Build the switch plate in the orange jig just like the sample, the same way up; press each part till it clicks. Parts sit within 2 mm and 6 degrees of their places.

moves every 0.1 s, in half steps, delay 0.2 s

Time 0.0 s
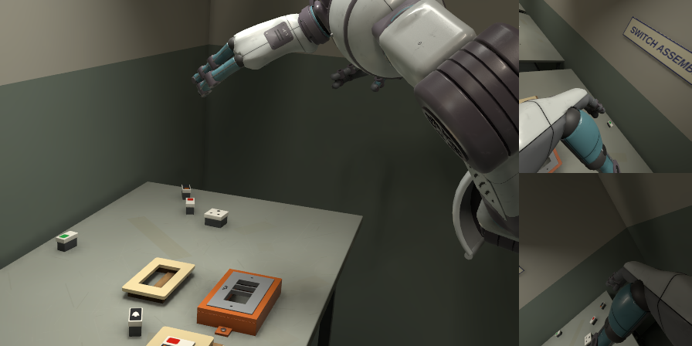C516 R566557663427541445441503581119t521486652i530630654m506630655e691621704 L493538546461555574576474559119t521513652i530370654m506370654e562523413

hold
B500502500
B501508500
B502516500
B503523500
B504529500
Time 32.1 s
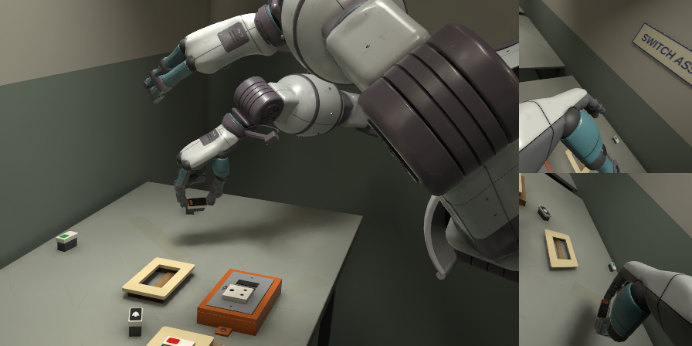C516 R476615585493598518406499465023t521528653i522587654m509555578e584577667 L475538525461555574576474559119t521514652i530370654m506370654e544523392

R537500417471526492500
R537500417469526494500
R539502418470526496500e484522488
R539500416470526496500e481522485
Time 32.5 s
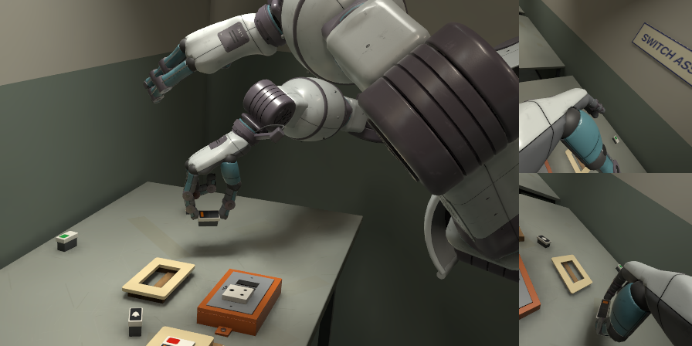C516 R484615567501600498401500483023t521528653i522587655m509555578e579580664 L475538525461555574576474559119t521514652i530370654m506370654e544523392

R539500416468526498500e481526483
R541502416469526500500
R541502418469526500500
R541502418469526502500
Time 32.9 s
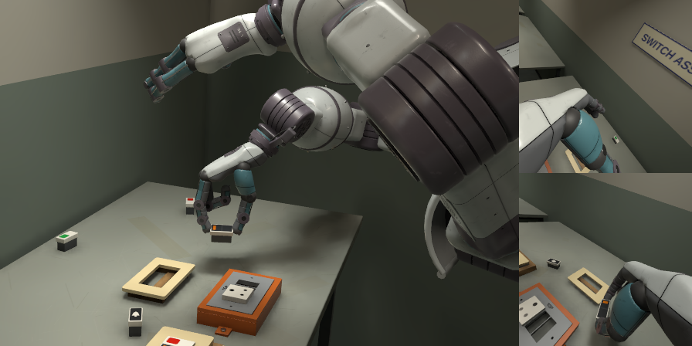C516 R492615549500597476400501503023t521528653i522587655m509555578e575585661 L475538525461555574576474559119t521514652i530370654m506370654e544523392

R540504420472526504500e470540469
R536508428474522505500e472538468
R531514439478518504500e477540469
R520524461486512502500e486538479
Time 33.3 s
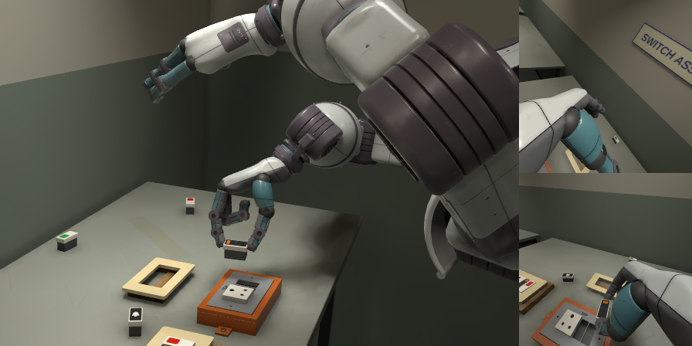C516 R500615531491590457402501522023t521528653i522587655m509555578e569593655 L475538525461555574576474559119t521514652i530370654m506370654e544523392

R511530478492506502500e494532487
R502520493
hold
hold
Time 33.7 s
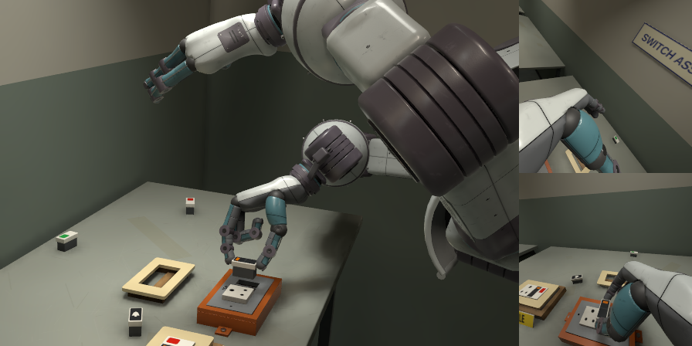C516 R504620521485584448405502531023t521528653i522587655m509555578e566601650 L475538524461555574576474559119t521514652i530370654m506370654e544523392

R500502500
R500504500
R501516502
R502526501502498499500
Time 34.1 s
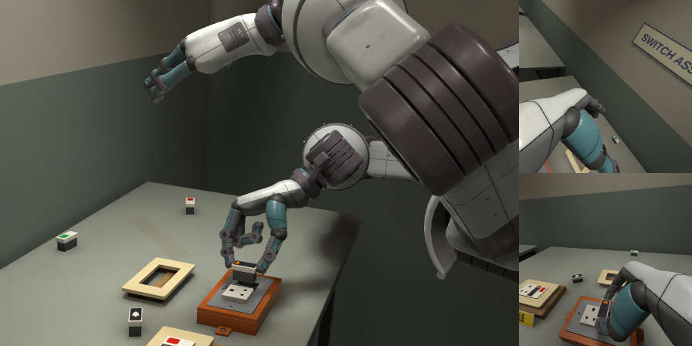C516 R504621521484584448405501531023t521528653i522587655m509555578e566602650 L475538525461555574576474559119t521514652i530370654m506370654e544523392

R502528499
R500520500501500502500
R500516500
R500518500
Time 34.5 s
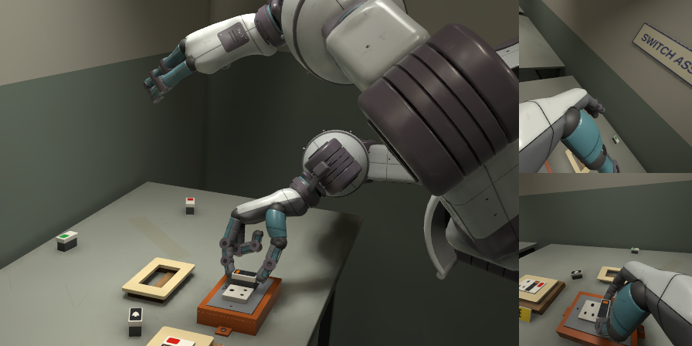C516 R504625521485584448405501530023t521528653i522587655m509555578e567604650 L475538525461555574576474559119t521514652i530370654m506370654e544523392

R500518500e502504501
R500522500
R500516500
hold
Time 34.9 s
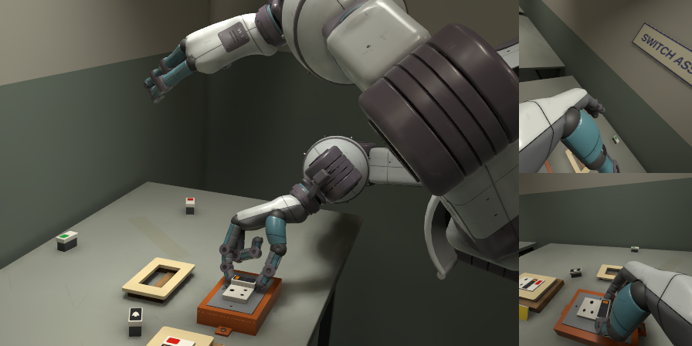C516 R504628521484584448405501530023t522528653i522587655m509555578e568607651 L475538525461555574576474559119t521514652i530370654m506370654e544523392

R499504498
R499500498
hold
R500500500
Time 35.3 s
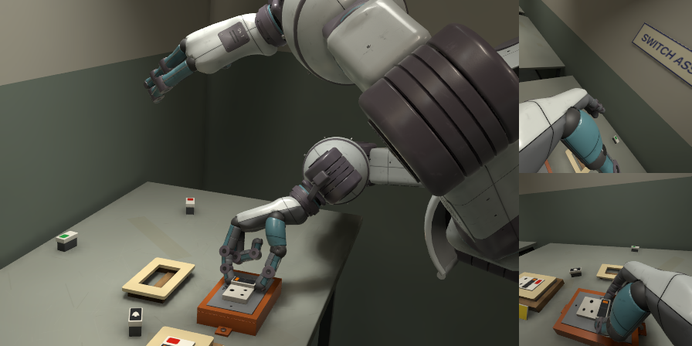C516 R504629521484584448405501530023t523528653i522587655m509555578e568607651 L475538525461555574576474559119t521514652i530370654m506370654e544523392

hold
hold
Rt501521495i503478494
Rt500507499i501492499
Rt500499500i500501500
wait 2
Rt500499500i500501500
Rt500498500i499502500
Rt500494500i499506500m500499504
Rt499494500m500499507
Rt499496500m500501509
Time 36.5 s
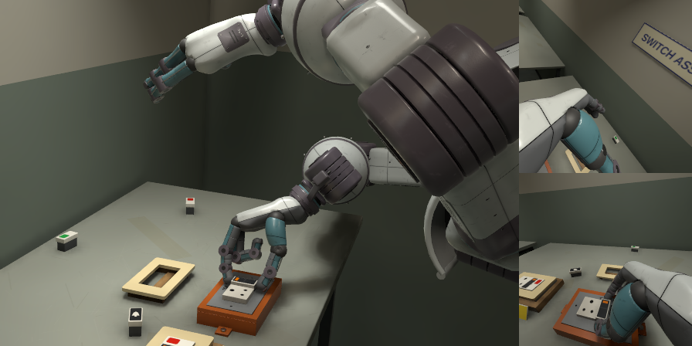C516 R504629521484584448405501530027t522525653i522590655m509555578e568607651 L475538525461555574576474559119t521514652i530370654m506370654e544523392

R500498500t499500500i500502500m500500508
R500484500m500500507
R506470498
R524472489i500499500m500500503
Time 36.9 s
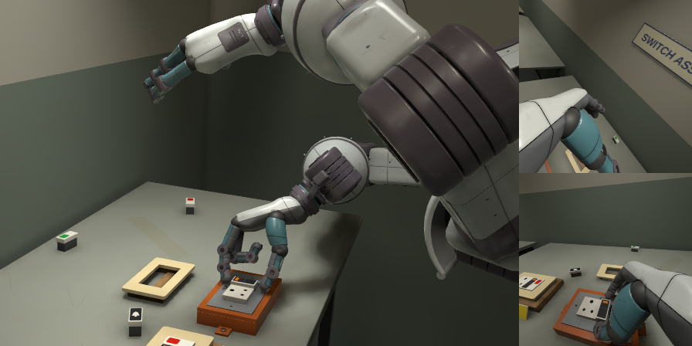C516 R504629521484584448405501530034t522520653i521595655m509555588e568607651 L475538525461555574576474559119t521514652i530370654m506370654e544523392

R543484482502500501500e487482489
R545500481e489490489
R534512486
R516520491501500496500
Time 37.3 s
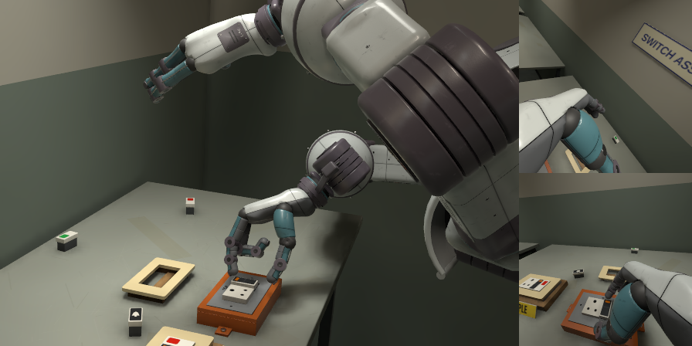C516 R509624520484584449405500530033t521521653i521595655m509554593e566604650 L475538525461555574576474559119t521514652i530370654m506370654e544523392

R505520495500500494500
R501524496499500490500
R498530494497500488500
R498532492497500488500
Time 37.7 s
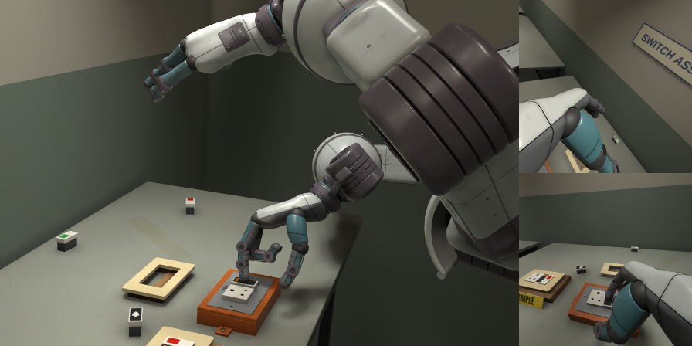C516 R513625518484585450405500531034t521521653i522596655m509555593e565604648 L476538525461555574576474559119t521514652i530370654m506370654e544523392

R500534492498498486500i499498500
R499536490i498498500
R499536490499498488500i498497500
hold
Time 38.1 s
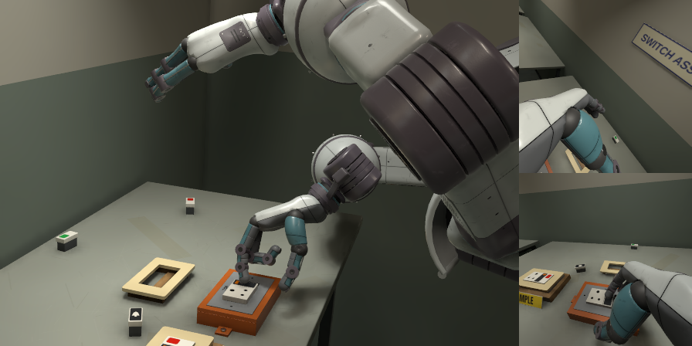C516 R513626518486585449405503532034t521521653i523596654m509555593e565606648 L476538525461555574576474559119t521514652i530370654m506370654e544523392

Ri497497501
R499534490t500498500i497499501
R500528492499498490500i497500501
R501520496498498492500i497500501e502504499
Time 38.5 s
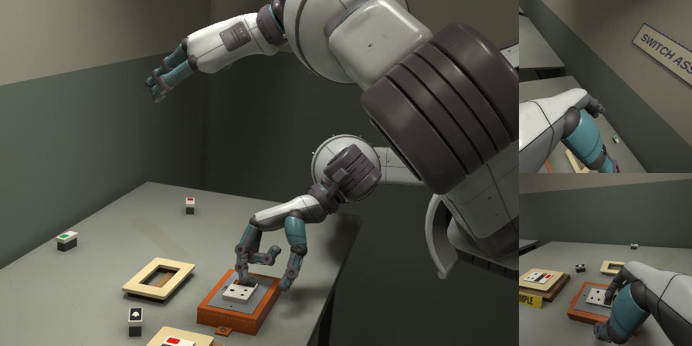C516 R513626518485585449405502532034t521521653i522596654m509555593e565606648 L476538525461555574576474559119t521514652i530370654m506370654e544523392

R499512498498500494500
R498502501499500496500i497500500
R499484502i498501500
R498464507498502494500
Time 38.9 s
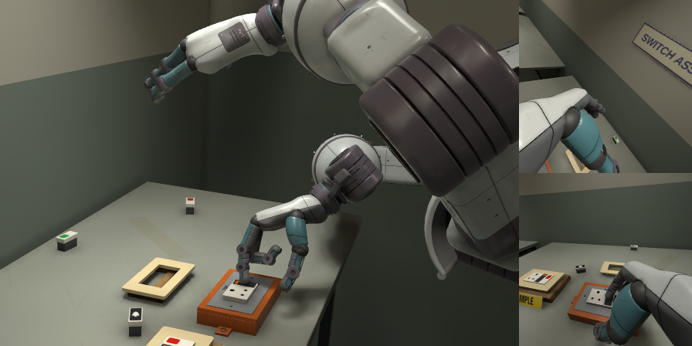C516 R513626518484585449405501532035t521519653i521595655m509555593e565605648 L475538524461555574576474559119t521514652i530370654m506370654e544524392

R493444519499506496500i499501499e498458507
R487436535501510498500i500501499e504450515
R479448564504516499500e521458529
R471466587504524499500e535472542
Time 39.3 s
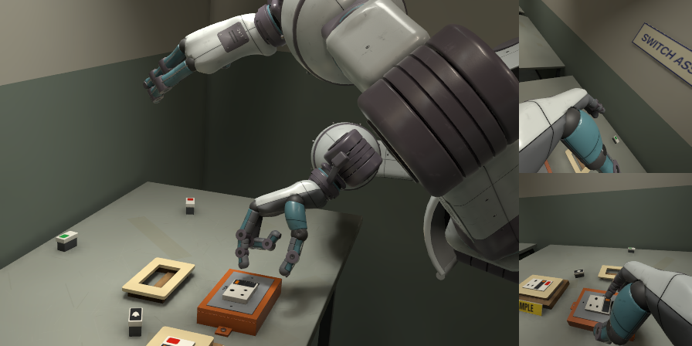C516 R512618520484585449406503535036t521519653i521597655m509555593e564601649 L475538525461555574576474559119t521514652i530370654m506370654e544524392

R466486601504528499500e542484546
R464496601504528499500e541490542
R464502601504530499500e540492541
R464502601504530499500e539492537
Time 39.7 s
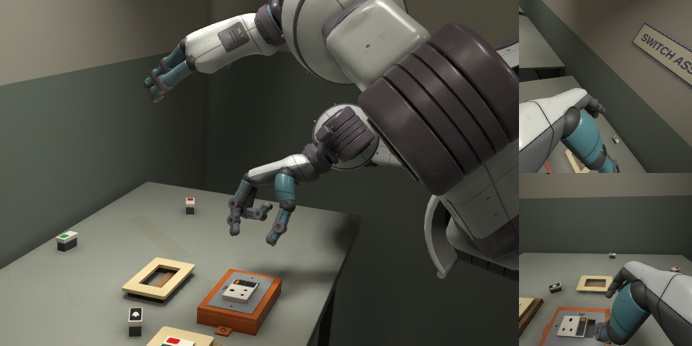C516 R506612539477586455413503550036t521519653i521597654m509555593e571594656 L475538525461555574576474559119t521514652i530370654m506370654e544523392

R465502603504530499500e541492534
R463502604506530498500e535494530
R462502602506530498500e529492523
R462502602504530499500e529494523
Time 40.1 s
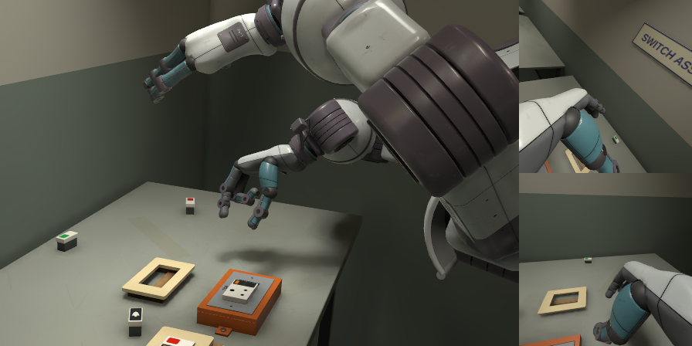C516 R498612560469587462426502567036t521519653i521597654m509555593e580593664 L475538524461555574576474559119t521514652i530370654m506370654e544524392

R464502601504530499500e529492521
R464502601504530499500e523492516
R464502601506530498500e518492512
R462502602505530496500e516494512
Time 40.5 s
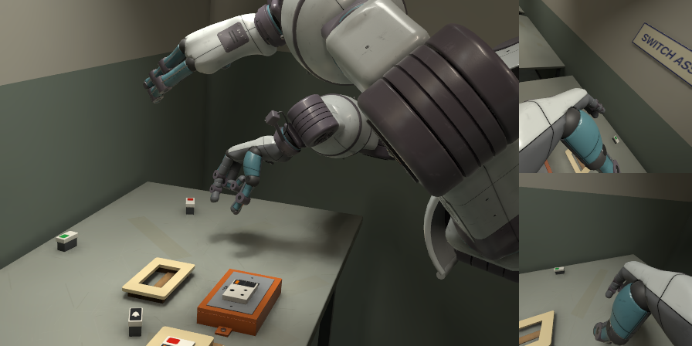C516 R490612582463588472442501581036t521519653i521597654m509555593e586592669 L475538525461555574576474559119t521514652i530370654m506370654e544523392

R462500602503530497500e513492509
R462502602503530497500e510492507
R462500602504530499500e508492506
R462500602504530499500e505492505
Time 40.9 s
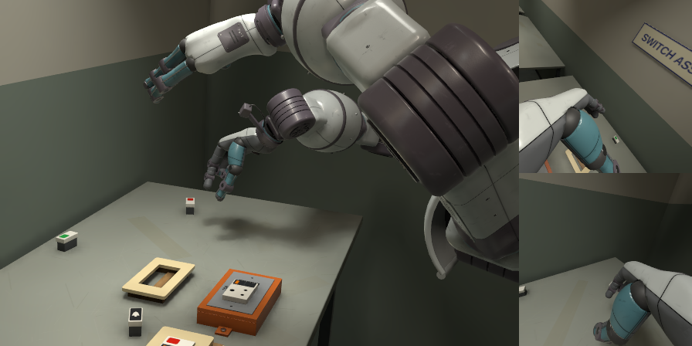C516 R483613604460590482460501592036t521519653i521597654m509555593e590590672 L475538525461555574576474559119t521514652i530370654m506370654e544523392

R464504600503528497500e500496500
R464508595503528497500e495496497
R469518581503524497500e495502497
R476528563502518499500e498508499
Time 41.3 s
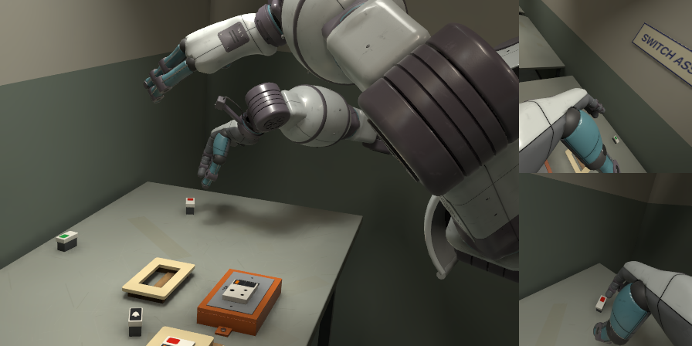C516 R475613626459591492480500598036t521519653i521597654m509555593e591589673 L475538525461555574576474559119t521514652i530370654m506370654e544523392

R486532537502512499500
R494532516
R499522502
hold
